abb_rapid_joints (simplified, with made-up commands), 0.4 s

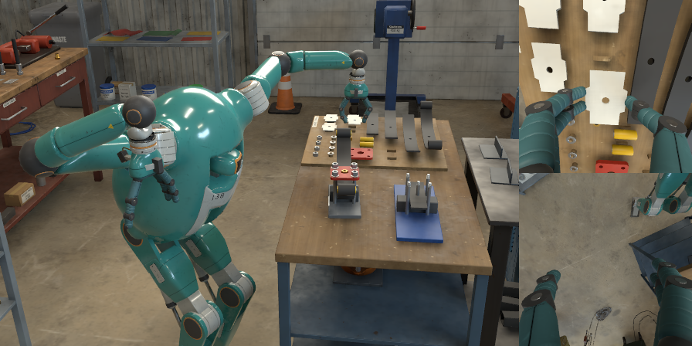R joints 127 133 -71 122 119 -113 -67, 269 -459 232, 0 0 -100, 0 100 0, 126, tips 0 -75 146, 12 74 147, -12 74 147. L joints 133 135 -113 78 -84 90 -9, 239 728 71, -3 1 -100, 92 39 -2, 53, tips 0 36 145, 12 -34 147, -12 -35 146. Torso joints 382. Base. Camera 1183 -1379 886, -50 76 -41, 84 54 -4
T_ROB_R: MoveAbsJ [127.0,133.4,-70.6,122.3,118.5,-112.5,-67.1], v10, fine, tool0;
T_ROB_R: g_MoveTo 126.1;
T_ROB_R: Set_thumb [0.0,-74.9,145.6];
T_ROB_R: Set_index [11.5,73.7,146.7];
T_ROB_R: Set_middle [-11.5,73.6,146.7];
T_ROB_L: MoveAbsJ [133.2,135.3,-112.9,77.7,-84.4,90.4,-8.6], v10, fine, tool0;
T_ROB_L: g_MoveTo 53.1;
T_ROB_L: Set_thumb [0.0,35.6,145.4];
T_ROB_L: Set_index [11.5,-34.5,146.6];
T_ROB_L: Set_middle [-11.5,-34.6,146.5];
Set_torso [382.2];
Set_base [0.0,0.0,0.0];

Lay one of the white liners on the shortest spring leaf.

T_ROB_R: MoveAbsJ [127.0,133.4,-70.5,122.3,118.6,-112.6,-67.2], v10, fine, tool0;
T_ROB_R: Set_index [11.5,73.6,146.8];
T_ROB_L: MoveAbsJ [134.9,130.2,-107.5,91.6,-82.6,95.2,11.0], v400, fine, tool0;
T_ROB_L: g_MoveTo 38.5;
T_ROB_L: Set_thumb [0.0,23.5,143.4];
T_ROB_L: Set_index [11.5,-25.0,144.8];
T_ROB_L: Set_middle [-11.5,-25.2,144.7];
